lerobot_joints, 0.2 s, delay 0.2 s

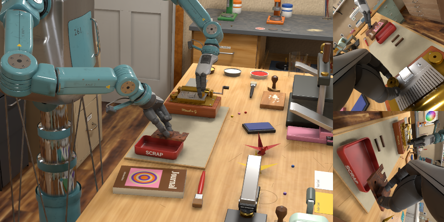R joints 37 61 -50 104 80 -40 -74, 490 -262 106, 57 -6 -82, 2 100 -6, 8, tips 16 30 124, 15 61 125, 7 45 63. L joints 94 27 -128 68 -26 43 94, 513 137 93, 0 -1 -100, 0 100 -1, 13, tips 16 -26 124, 15 -65 125, 7 -44 70. Torso joints 424. Base. Camera 843 -1717 755, -22 90 -36, 97 25 2
{"right_j1.pos": 37.5, "right_j2.pos": 60.8, "right_j3.pos": -50.3, "right_j4.pos": 104.0, "right_j5.pos": 80.1, "right_j6.pos": -40.3, "right_j7.pos": -74.2, "right_grip.pos": 9, "right_thumb_x.pos": 15.9, "right_thumb_y.pos": 29.8, "right_thumb_z.pos": 124.1, "right_index_x.pos": 15.4, "right_index_y.pos": 61.1, "right_index_z.pos": 125.4, "right_middle_x.pos": 6.6, "right_middle_y.pos": 45.0, "right_middle_z.pos": 63.1, "left_j1.pos": 94.2, "left_j2.pos": 27.0, "left_j3.pos": -127.7, "left_j4.pos": 67.7, "left_j5.pos": -26.2, "left_j6.pos": 43.3, "left_j7.pos": 93.8, "left_grip.pos": 14, "left_thumb_x.pos": 16.1, "left_thumb_y.pos": -26.4, "left_thumb_z.pos": 123.9, "left_index_x.pos": 15.0, "left_index_y.pos": -64.8, "left_index_z.pos": 125.1, "left_middle_x.pos": 6.8, "left_middle_y.pos": -43.9, "left_middle_z.pos": 70.4, "t1.pos": 424.4, "forward.pos": 0.0, "left.pos": 0.0, "turn_left.pos": 0.0}

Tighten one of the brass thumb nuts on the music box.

{"right_j1.pos": 37.5, "right_j2.pos": 60.9, "right_j3.pos": -50.3, "right_j4.pos": 104.1, "right_j5.pos": 80.1, "right_j6.pos": -40.3, "right_j7.pos": -74.1, "right_grip.pos": 0, "right_thumb_x.pos": 15.9, "right_thumb_y.pos": 44.8, "right_thumb_z.pos": 120.1, "right_index_x.pos": 18.3, "right_index_y.pos": 44.8, "right_index_z.pos": 119.8, "right_middle_x.pos": 6.6, "right_middle_y.pos": 45.0, "right_middle_z.pos": 63.0, "left_j1.pos": 94.2, "left_j2.pos": 27.0, "left_j3.pos": -127.7, "left_j4.pos": 67.7, "left_j5.pos": -26.2, "left_j6.pos": 43.3, "left_j7.pos": 93.8, "left_grip.pos": 0, "left_thumb_x.pos": 13.8, "left_thumb_y.pos": -38.3, "left_thumb_z.pos": 121.3, "left_index_x.pos": 18.2, "left_index_y.pos": -52.1, "left_index_z.pos": 122.1, "left_middle_x.pos": 6.8, "left_middle_y.pos": -43.9, "left_middle_z.pos": 70.1, "t1.pos": 424.5, "forward.pos": -0.1, "left.pos": 0.1, "turn_left.pos": 0.0}
